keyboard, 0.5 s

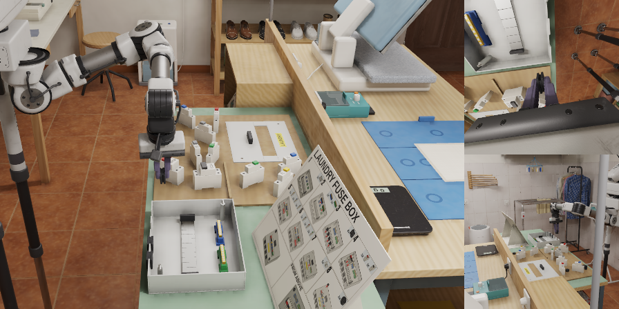R -153 737 1168, -3 98 19, -98 1 -19, 12. Base. Camera 881, 2 50 87, 100 -4 0

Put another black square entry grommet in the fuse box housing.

> a17 f35 s99 e5 x12
